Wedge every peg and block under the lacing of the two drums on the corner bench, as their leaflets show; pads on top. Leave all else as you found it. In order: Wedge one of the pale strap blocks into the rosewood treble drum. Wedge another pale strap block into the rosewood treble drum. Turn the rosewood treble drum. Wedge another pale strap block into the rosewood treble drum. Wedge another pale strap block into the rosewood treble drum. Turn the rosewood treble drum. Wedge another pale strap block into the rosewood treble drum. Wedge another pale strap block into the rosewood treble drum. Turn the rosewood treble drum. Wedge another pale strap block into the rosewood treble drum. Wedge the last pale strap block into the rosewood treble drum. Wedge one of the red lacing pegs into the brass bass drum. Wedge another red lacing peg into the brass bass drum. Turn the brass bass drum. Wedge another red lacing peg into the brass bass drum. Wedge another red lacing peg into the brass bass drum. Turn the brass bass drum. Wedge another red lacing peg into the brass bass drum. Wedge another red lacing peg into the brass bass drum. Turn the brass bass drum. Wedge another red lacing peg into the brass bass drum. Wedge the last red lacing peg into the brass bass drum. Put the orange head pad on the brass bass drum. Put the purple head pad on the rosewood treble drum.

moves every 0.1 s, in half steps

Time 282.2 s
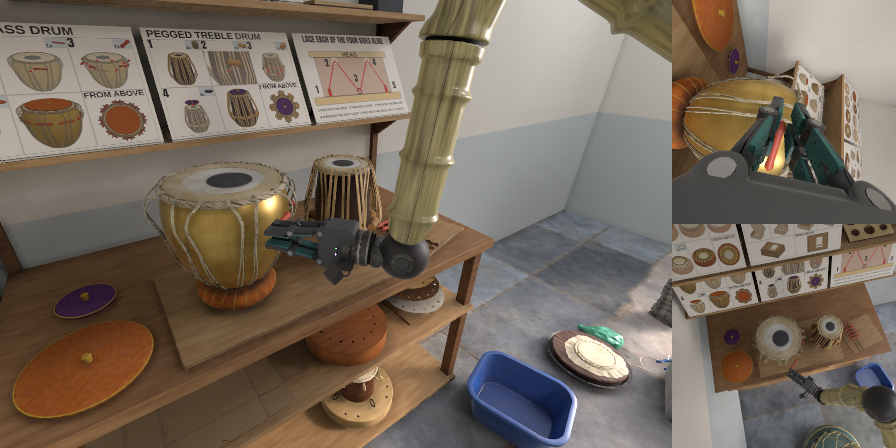C527 R473577388403498525503400503014e554461379

R485500518
R500500530
R509502540
R513502545
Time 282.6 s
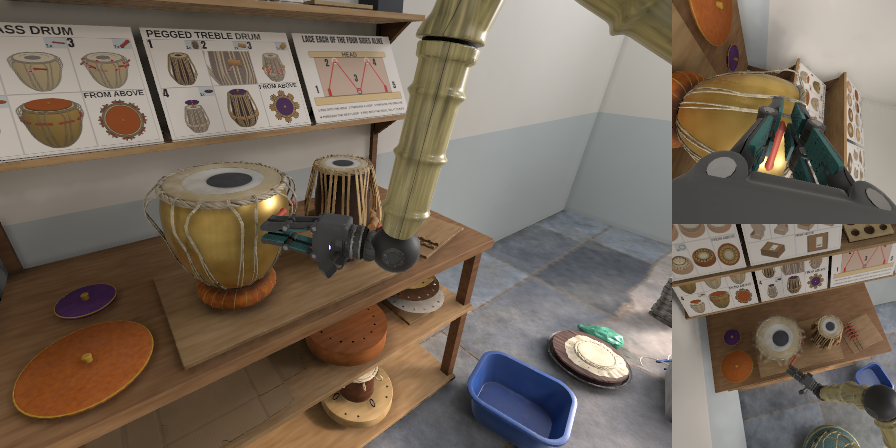C527 R472577394403498525503400503014e555461381

R513502550e519502530
R513504550e519504530
R513508545e512508526
R509514533e506512519
